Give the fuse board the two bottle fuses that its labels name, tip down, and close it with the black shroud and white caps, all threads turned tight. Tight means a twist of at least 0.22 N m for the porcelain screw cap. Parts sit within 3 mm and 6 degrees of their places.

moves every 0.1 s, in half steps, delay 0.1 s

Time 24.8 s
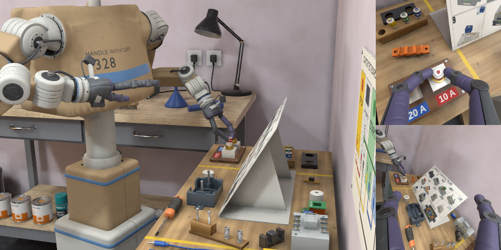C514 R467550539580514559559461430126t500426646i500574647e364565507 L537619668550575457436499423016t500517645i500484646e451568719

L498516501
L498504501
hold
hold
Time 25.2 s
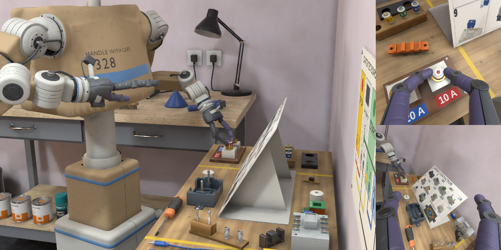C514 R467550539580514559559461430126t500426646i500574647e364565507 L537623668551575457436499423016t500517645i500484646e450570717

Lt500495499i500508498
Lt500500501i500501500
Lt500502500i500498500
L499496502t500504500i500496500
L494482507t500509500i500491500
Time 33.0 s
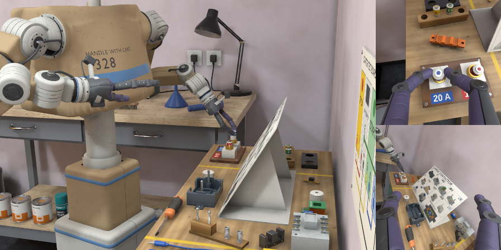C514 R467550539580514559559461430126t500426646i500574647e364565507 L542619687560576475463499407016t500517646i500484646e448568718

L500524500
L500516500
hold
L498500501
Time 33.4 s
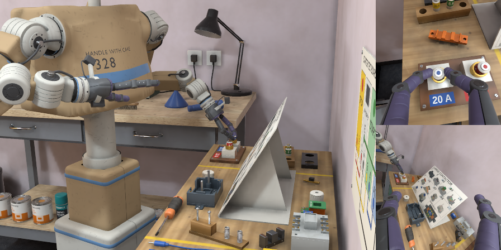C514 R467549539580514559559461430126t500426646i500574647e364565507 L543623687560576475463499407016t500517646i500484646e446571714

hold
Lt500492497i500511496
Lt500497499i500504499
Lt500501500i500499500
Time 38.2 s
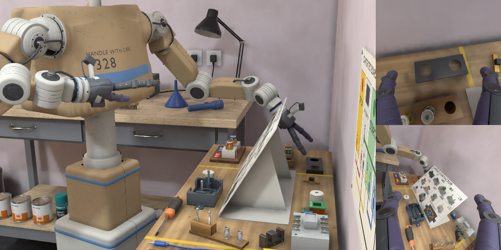C514 R467550539580514559559461430126t500426646i500574647e364565507 L605622644561575475462500408126t500582643i500419644e510573688

L504514495
L500504500
hold
hold
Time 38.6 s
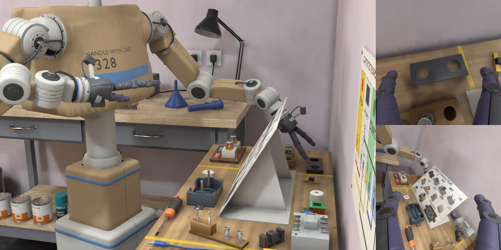C514 R467550539580514559559461430126t500426646i500574647e364565507 L606625643560575473459500409126t500582643i500419644e511573687

hold
hold
L498496501
hold
L498496501
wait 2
L504516499
L511536497
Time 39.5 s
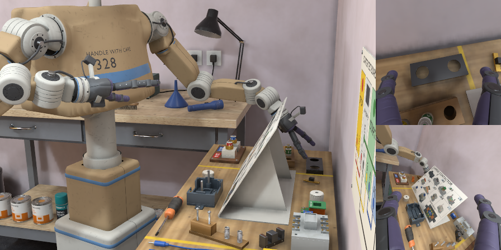C514 R467550539580514559559461430126t500426646i500574647e364565507 L606625643560575473459500409126t500582643i500419644e511573687

L514544494
L512542493
L508534494
L507522496
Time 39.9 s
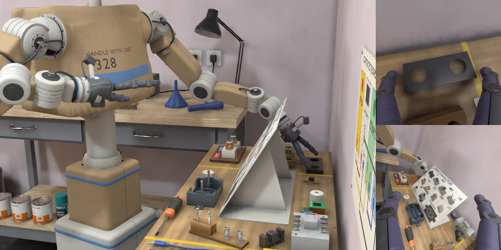C514 R468550539580514559559461430126t500426646i500574647e364565507 L609635642560575473459500409126t500582643i500419644e514571681

L502510499
hold
hold
hold
Lt500489504i500509504
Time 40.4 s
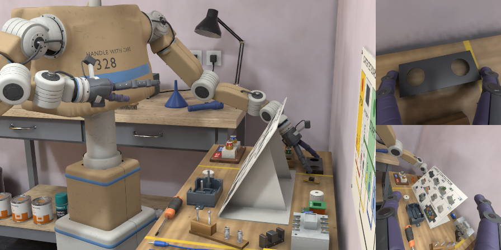C514 R467550539580514559559461430126t500426646i500574647e364565507 L610637642560575473459500409126t500582643i500419644e515571680

Lt500488505i500515506
Lt500491502i500510502
Lt500494503i500511504
Lt500487505i500521507
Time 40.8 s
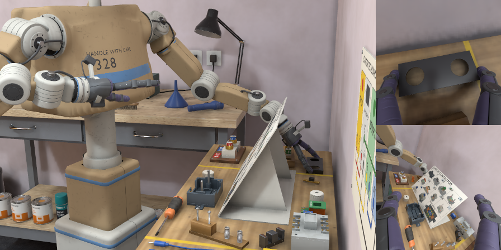C514 R467550539580514559559461430126t500426646i500574647e364565507 L610637642560575473459500409126t500576645i500423645e515571680

Lt500480506i500531508
L498488501t500480506
L498468501
L498452501
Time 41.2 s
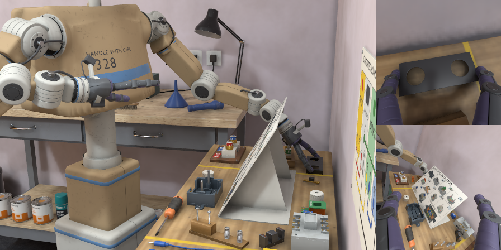C514 R468550539580514559559461430126t500426646i500574647e364565507 L610634642560575472459499409120t500570648i500433649e515571681

L495444503t500485503i500523504e500494521
L485440516t500490501i500517501
L465444535500502500500t500495499i500509499
L447454551500502500500t500515495i500477494
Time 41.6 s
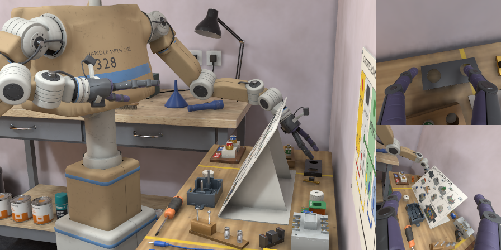C514 R468550539580514559559461430126t500426646i500574647e364565507 L608624644560575473459500409082t500554651i500456652e513571686

L433460564500502500500
L425468565t500514496
L417476561
L411484555e433504564
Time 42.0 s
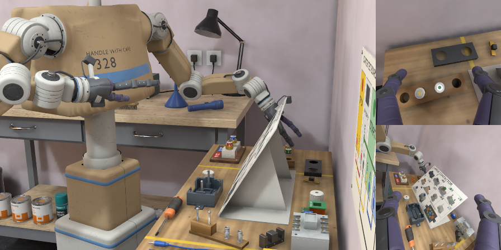C514 R467550539580514559559461430126t500426646i500574647e364565507 L593616656560575472458500409120t500570646i500433647e503574699

L407490546500502500500e429500558
L403494540
L399496537t500499500
L399500533
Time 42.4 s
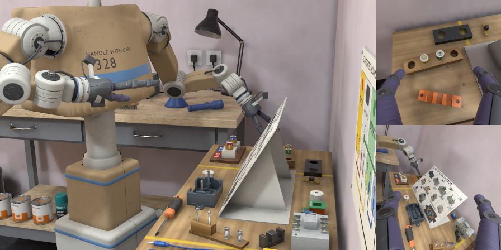C514 R468549539580514559559461430126t500426646i500574647e364565507 L574615665560575472457500410122t500571646i500432647e486574711

L399500531499502502500
L413500527
L429500521
L456500514500500500500
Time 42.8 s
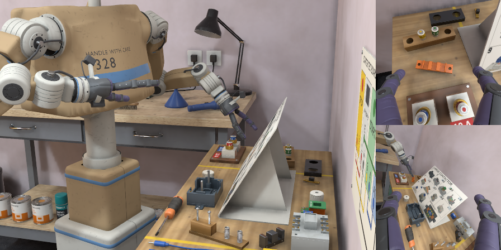C514 R467550539580514559559461430126t500426646i500574647e364565507 L554615671560575471457500410122t500570646i500432647e466573717

L479498506
L495498503
hold
hold
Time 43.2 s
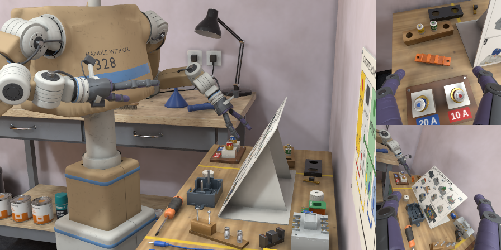C514 R467550539580514559559461430126t500426646i500574647e364565507 L550615672560575471457500410122t500570646i500432647e460572718

hold
L524496497t500505500i500494500
L552492492500498500500
L576490489500494500500
L594490486500494500500
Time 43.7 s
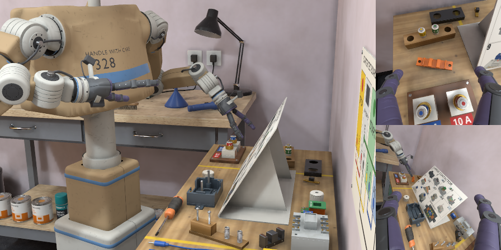C514 R467549539580514559559461430126t500426646i500574647e364565507 L556614672560575472457500410126t500574646i500426646e466572718

L600490486501494502500
L602490486501492502500
L600494487500490500500
L601500488500490500500
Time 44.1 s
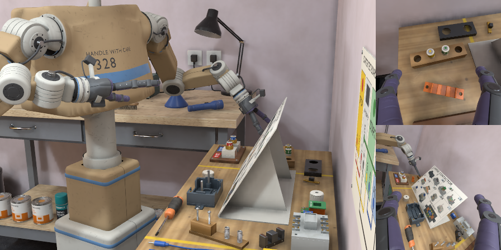C514 R468550539580514559559461429126t500426646i500574647e364565507 L577613669560576475462500408126t500575646i500426646e488572713

L600510487500490500500
L598520485500488500500
L590536485500490500500
L578548483502492501500
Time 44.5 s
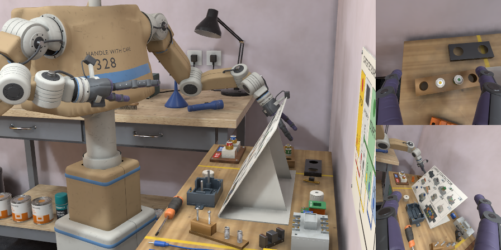C514 R468550539580514559559461430126t500426646i500574647e364565507 L599616666561576480469500405126t500575646i500426646e504571703

L558546486
L539538488
L517522492
hold
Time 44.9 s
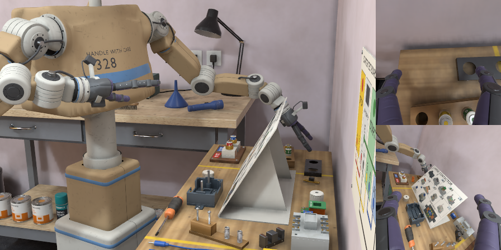C514 R468550539580514559559461430126t500426646i500574647e364565507 L612626664561577483473500404126t500575646i500426646e514568693

hold
L498498501
hold
hold
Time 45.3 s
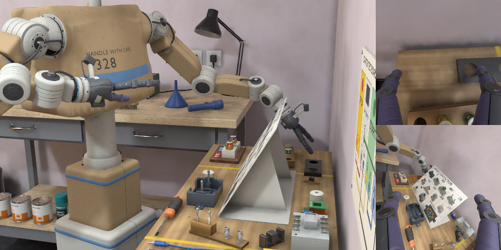C514 R467550539580514559559461430126t500426646i500574647e364565507 L613627664562577483473500404126t500575646i500426646e515568692

L498496499
Le496508486
L498496499e489518472
Le487524461
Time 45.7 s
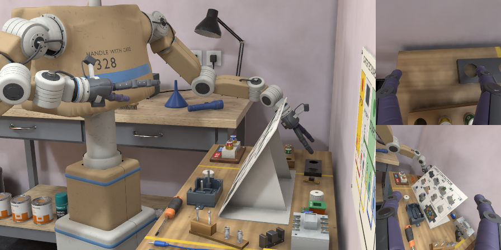C514 R468549539580514559559461430126t500426646i500574647e364565507 L613627664562577483473500404126t500575646i500426646e514569691

Le486524454
Le487520452
Le489516451
Le492512450
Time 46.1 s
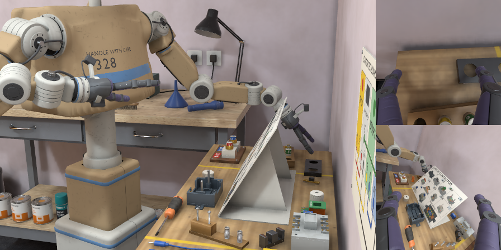C514 R468550539580514559559461430126t500426646i500574647e364565507 L613627663562577482472500404126t500575646i500426646e511574680

L499502502e495508453
L506516500e507496471
L511530499501500498500
L513534500
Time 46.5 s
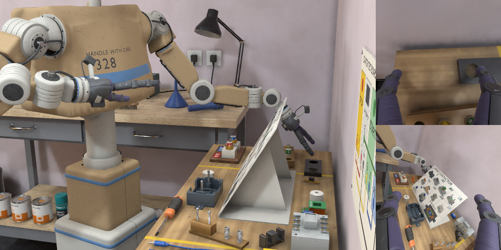C514 R467550539580514559559461430126t500426646i500574647e364565507 L614630663562577482472500404126t500575646i500426646e512574673

L508532500
L506526500
L504520501
L504508514
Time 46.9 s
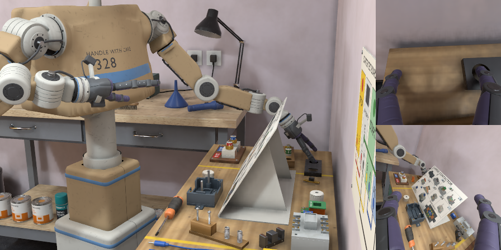C514 R468550539580514559559461430126t500426646i500574647e364565507 L616637663562576482472500404126t500575646i500426646e515572674

L504500528
L506496537
L508496538
L508496538
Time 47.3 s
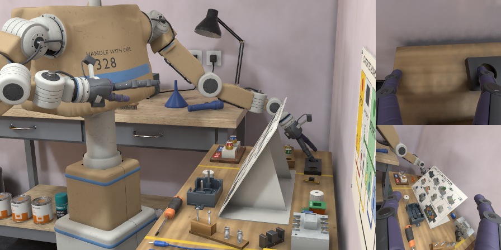C514 R467550539580514559559461430126t500426646i500574647e364565507 L618637670562576482472500404126t500575646i500426646e519568677

L506496537
L506496537
L510494543501498498500
L516488551503496497500e538448513
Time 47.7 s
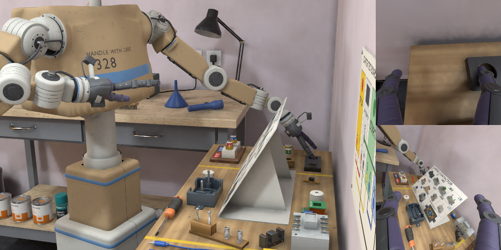C514 R468550539580514559559461430126t500426646i500574647e364565507 L620637677562576482473500404126t500575646i500426646e522564681

L504494530500500500500e527464500
L490504497497504503500e512484493
L492500493e500506487
L494482500e477542466
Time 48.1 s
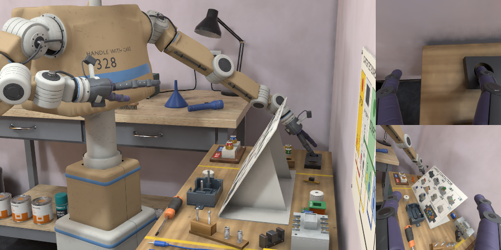C514 R468550539580514559559461430126t500426646i500574647e364565507 L621637682562576482472499404126t500575646i500426646e527557682

L491464502e463556456
L484456485
L476454468
L466462444500500500500
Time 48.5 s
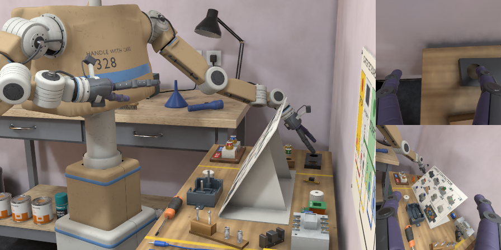C514 R468550539580514559559461430126t500426646i500574647e364565507 L618630679562576482472500404126t500575646i500426646e519568671

L463474427
L462484418
L462486416
L466486425
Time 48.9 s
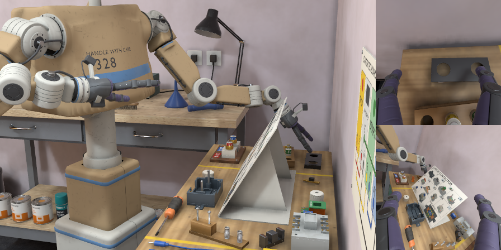C514 R468550539580514559559461430126t500426646i500574647e364565507 L612626665562576482472500404126t500575646i500426646e511574660

L473490444
L483494466
L492496485
hold
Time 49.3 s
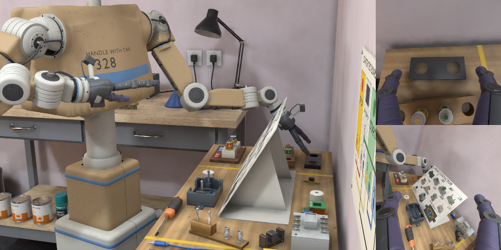C514 R467550539580514559559461430126t500426646i500574647e364565507 L607625654562576482473500404126t500575646i500426646e504577653

hold
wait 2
Le500504513
Le499508525
L499498504e499508531
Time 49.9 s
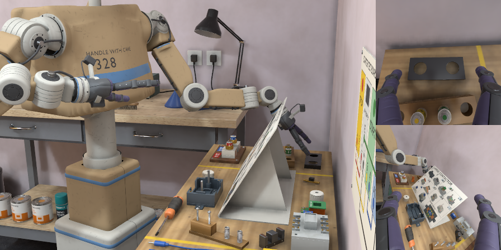C514 R467550539580514559559461429126t500426646i500574647e364565507 L607625654562576482472500404126t500575646i500426646e504577654

Le501506525
hold
hold
hold
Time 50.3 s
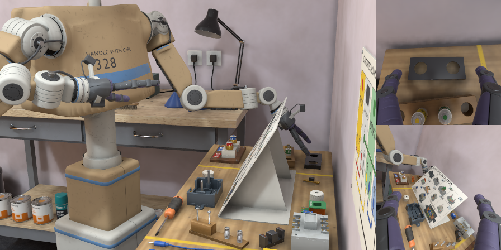C514 R467550539580514559559461430126t500426646i500574647e364565507 L607625654562576482472500404126t500575646i500426646e503579658

Lt500507497i500493497
hold
hold
hold
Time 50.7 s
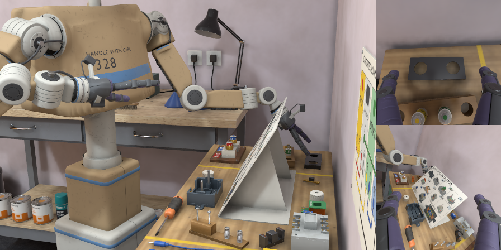C514 R467550539580514559559461430126t500426646i500574647e364565507 L607625654562576482472500404126t500581643i500420644e503579658

hold
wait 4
L508518502501502504500
L518536503502504507500
L520542504503504505500
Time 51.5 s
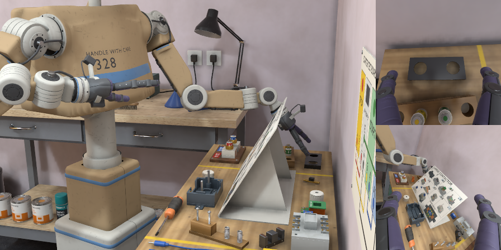C514 R467550539580514559559461430126t500426646i500574647e364565507 L609628654560578482471500404126t500582642i500419644e507577660

L516542501
L511534499
L506522500
L502510501
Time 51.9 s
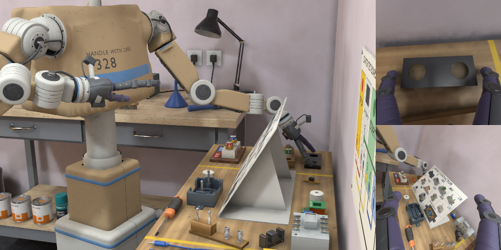C514 R468550539580514559559461430126t500426646i500574647e364565507 L612636654559579482470500405126t500582643i500419644e512574662

hold
hold
hold
Lt500489504i500509503
Lt500487505i500515505
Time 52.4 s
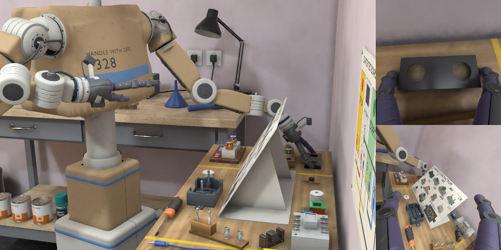C514 R467550539580514559559461430126t500426646i500574647e364565507 L612637654559579482470500405126t500582643i500419644e512573662

Lt500491502i500510502
Lt500494503i500510504
Lt500488505i500519507
Lt500481506i500530508
L499492502
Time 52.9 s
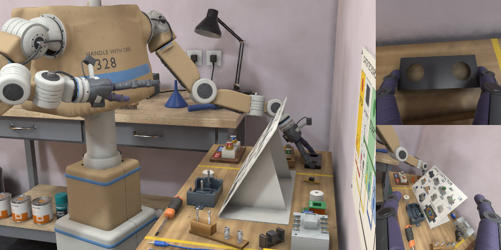C514 R467550539580514559559461430126t500426646i500574647e364565507 L612637654559579482470500405126t500575646i500425646e512573662

L499482502i500529507
L499468502
L498458501
L498460499
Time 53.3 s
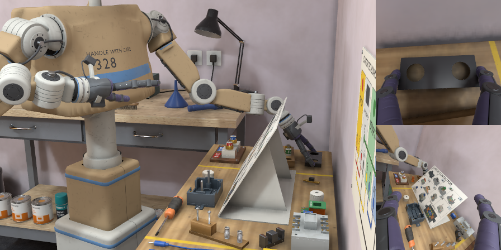C514 R468550539580514559559461430126t500426646i500574647e364565507 L612633654559579482470500405126t500574646i500425646e511574661

L498478499
hold
hold
L490486505503492497500
